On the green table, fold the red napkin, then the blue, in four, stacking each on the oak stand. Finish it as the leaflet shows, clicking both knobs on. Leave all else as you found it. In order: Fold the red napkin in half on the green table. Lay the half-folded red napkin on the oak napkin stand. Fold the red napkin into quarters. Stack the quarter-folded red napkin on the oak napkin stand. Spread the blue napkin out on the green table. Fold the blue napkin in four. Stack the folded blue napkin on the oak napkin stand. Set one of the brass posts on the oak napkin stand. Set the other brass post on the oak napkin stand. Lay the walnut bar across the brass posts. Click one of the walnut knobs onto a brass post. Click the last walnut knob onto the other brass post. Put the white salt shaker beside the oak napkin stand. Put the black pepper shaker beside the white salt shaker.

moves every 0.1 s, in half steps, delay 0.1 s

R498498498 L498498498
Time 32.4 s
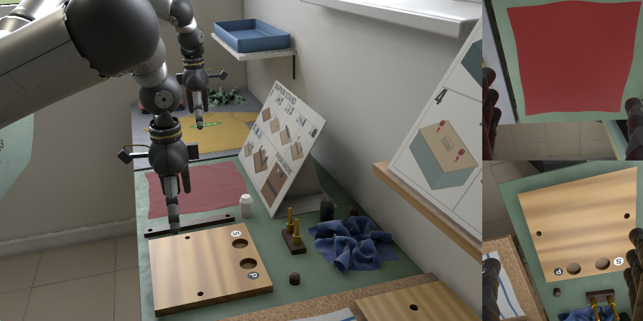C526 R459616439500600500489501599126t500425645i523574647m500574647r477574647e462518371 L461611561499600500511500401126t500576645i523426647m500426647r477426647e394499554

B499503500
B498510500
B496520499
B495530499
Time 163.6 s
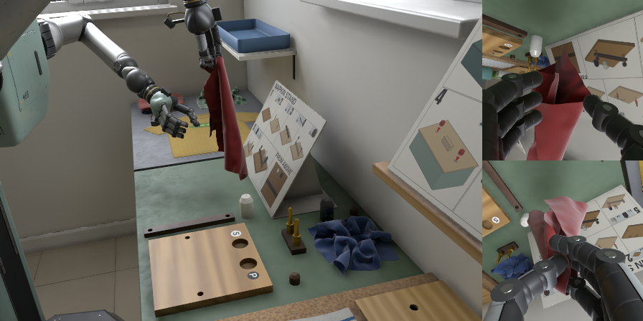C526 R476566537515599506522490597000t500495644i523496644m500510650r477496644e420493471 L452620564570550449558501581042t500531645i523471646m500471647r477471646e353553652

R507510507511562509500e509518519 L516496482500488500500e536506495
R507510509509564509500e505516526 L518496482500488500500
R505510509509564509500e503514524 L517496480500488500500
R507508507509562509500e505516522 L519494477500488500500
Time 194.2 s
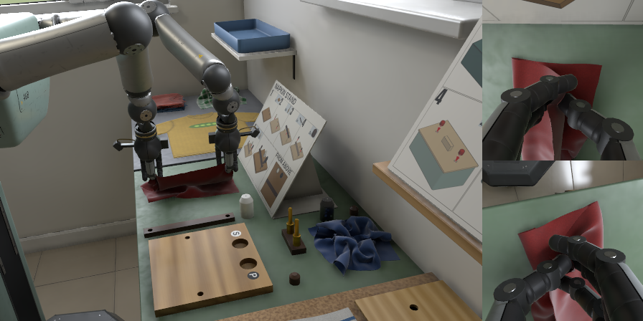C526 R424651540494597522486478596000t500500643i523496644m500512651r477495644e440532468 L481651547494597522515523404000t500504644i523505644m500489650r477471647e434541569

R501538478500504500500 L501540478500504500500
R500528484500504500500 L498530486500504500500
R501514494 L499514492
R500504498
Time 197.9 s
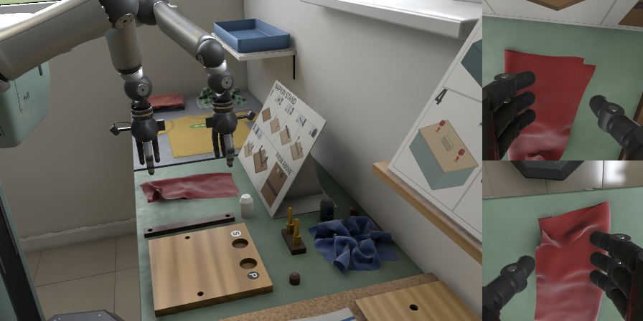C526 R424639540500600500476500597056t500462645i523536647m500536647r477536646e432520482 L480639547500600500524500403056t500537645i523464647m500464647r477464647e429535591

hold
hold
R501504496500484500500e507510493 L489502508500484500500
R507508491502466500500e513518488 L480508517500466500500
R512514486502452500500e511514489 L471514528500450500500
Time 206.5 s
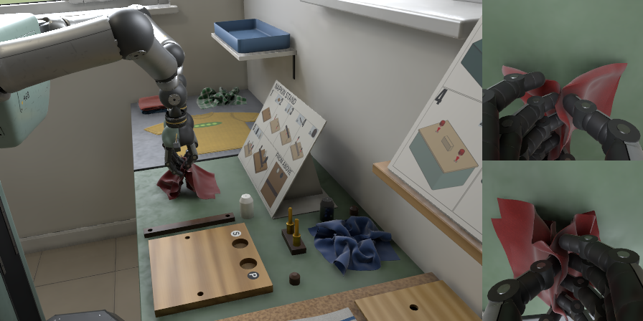C526 R447642540499600507401500483000t500492645i523506645m500510648r477500646e440533471 L445642563501600492599500516000t500509644i523474646m500491648r477498647e408546627

R517414457 L513412464498498500500e509424475
R527436432498498500500 L524436438496498501500e529448456
R539462410 L533462417496498501500e545474442
R544486401496498501500 L538484406496496499500e552494433
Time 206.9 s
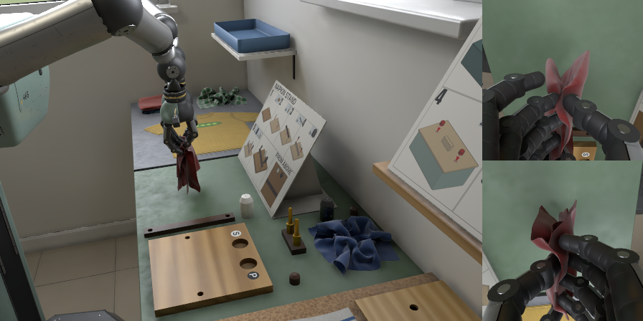C526 R451623533499600508401500483000t500492645i523506645m500510648r477500646e438520460 L448624555502599489599500517000t500509644i523474646m500491648r477498647e410530622

R543498398496498501500 L540496402496496499500e553504428
R541500400496498501500 L536498406494498499500e547504427
R541498400498498498500e493490434 L536498405494498499500
R541498400498498498500e490490437 L538498404494496499500
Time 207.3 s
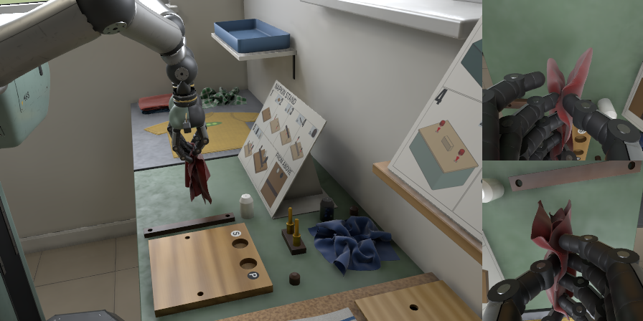C526 R460622512498600506402500481000t500492645i523506645m500510648r477500646e438517444 L457622535502599486598500519000t500509644i523474646m500491648r477498647e421529607

R543500398496498499500 L538498402494496499500
R543500400496498499500 L538498404494498497500
R543500400496498501500 L538498404494498497500
R543500400496498501500e492514442 L538498404494496499500
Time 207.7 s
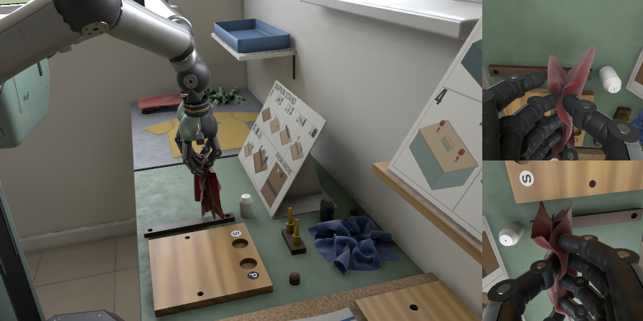C526 R469622492499600504402500479000t500492645i523506645m500510648r477500646e435515430 L465622514503598482598500520000t500509644i523474646m500491648r477498647e428531589

R543498400496498499500e492520442 L538498404494496499500
R541500400e493528444 L538498404496498497500
R540500402496498499500e492526453 L536498406496498497500
R540500404e491516465 L536498408494496497500
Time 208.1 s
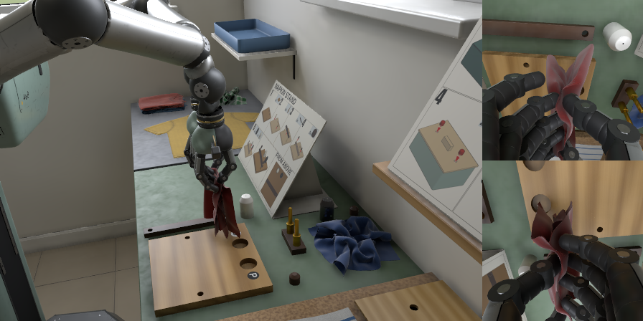C526 R478622470499600503403500478000t500492645i523506645m500510648r477500646e433519417 L474622493504597478597501522000t500509644i523474646m500491648r477498647e432533570

R537498414496498499500e492516471 L532498419
R531498429e497520478 L527498432496498499500
R523498443 L521498447496498499500
R517498457498500498500 L515498462496498499500
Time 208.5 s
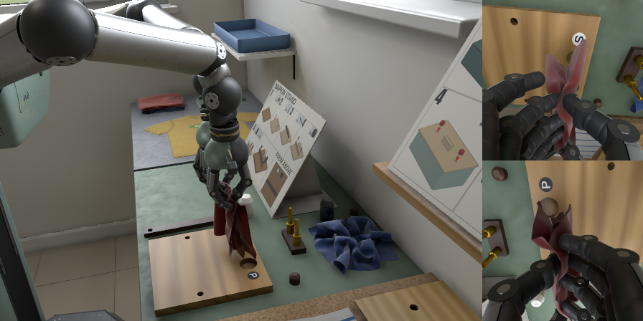C526 R486622452499600501403500476000t500492645i523506645m500510648r477500646e431523409 L482622474505597475597501524000t500509644i523474646m500491648r477498646e432536550

R509498477 L508496481
L502496498
hold
R498498502
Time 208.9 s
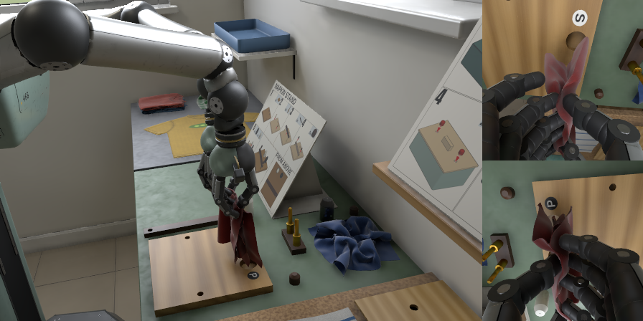C526 R489622445500600501403500476000t500492645i523506645m500510648r477500646e430523408 L484622468506596473597501524000t500509644i523474646m500491648r477498646e430538543

L497498504
hold
hold
hold
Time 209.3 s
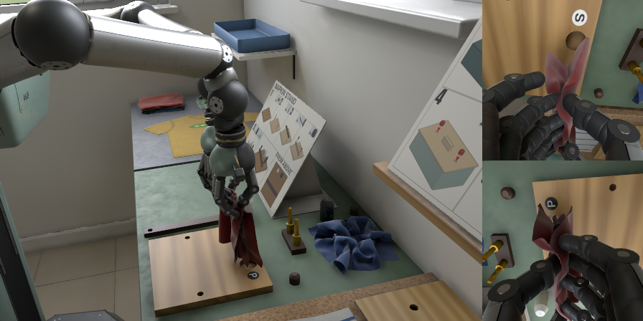C526 R489622445500600500403500476000t500492645i523506645m500510648r477500646e430523408 L484622468506596473597501524000t500509644i523474646m500491648r477498646e430538543

hold
R488514502499500496500 L488514502501498494500
R476532499501500490500 L475530497503498490500
R463538497503500490500e484536454 L463536493503498490500
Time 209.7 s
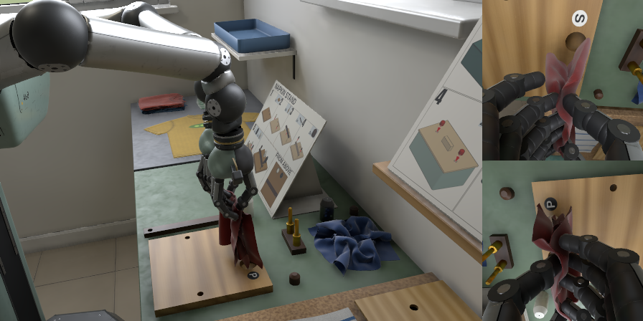C526 R487624445502600500403502475000t500492645i523506645m500510648r477500646e430524407 L483625467509596474597498525000t500509644i523474646m500491648r477498646e431538544

R457536494503500492500e482540452 L457536492503498492500
R452538490501502494500 L453538492503498494500
R455538492501502494500 L453538492501500494500
R453538492501500494500 L453538492501500494500
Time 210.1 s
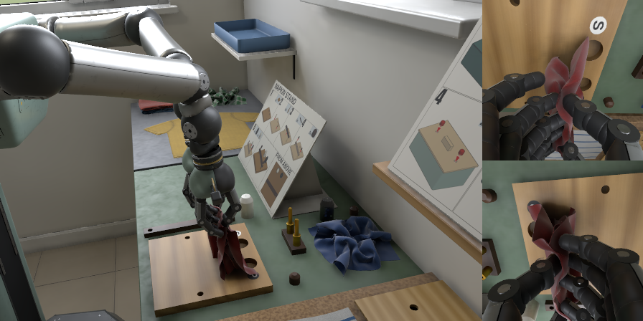C526 R479633443508600502403508476000t500492645i523506645m500510648r477500646e425530396 L474633465515596476596492526000t500509644i523474646m500491648r477499646e432542546

R452538490501500492500 L453538492501498494500
R452538488499500494500e477534465 L452536490501498496500
R452538488501500494500e478540469 L450536490503500496500
R454538490501500494500e476532469 L452538490503500494500
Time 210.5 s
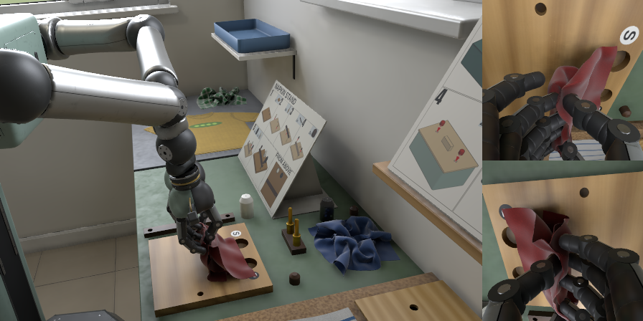C526 R469642441513599502404513476000t500492645i523506645m500510648r477500646e420536389 L464642463519596477596487526000t500509644i523474646m500491648r477499646e432546546

R454536490501500494500e476526473 L453538492501498494500
R454538490499500494500e479528477 L453536492501498494500
R454536490501500494500e472534471 L453536492501500494500
R458534489501500494500e470538472 L459534493501500494500
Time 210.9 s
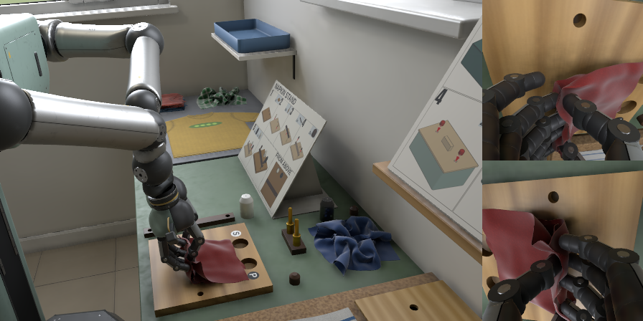C526 R459650439517598503405517476000t500492645i523506645m500510648r477500646e414543382 L454650460523595479595482527000t500509644i523474646m500491648r477499646e431551543

R464528491499502494500e479530481 L465528493501498496500
R479516495 L477514497
hold
L499500504
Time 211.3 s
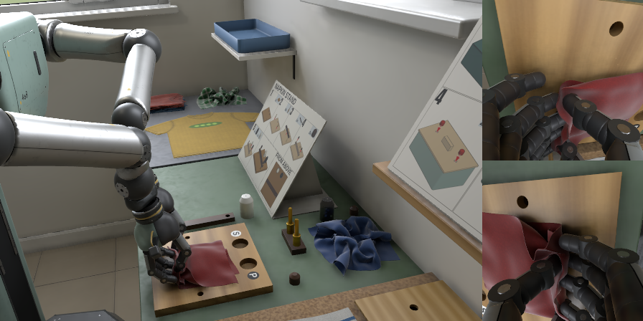C526 R453655437520598503405520476000t500492645i523506645m500510648r477500646e410548378 L449655458526594480594480527000t500509644i523474645m500491648r477499646e430554540

R500498502500500500500
Rt500510495 Lt500490496r500505498
Rt500503497i500504501m500496497r500503499 L499498504t500497498m500503498r500498500
R500496500t500490500i500513502m500507499r500516501 Lt500509500i500499501m500492499r500485501
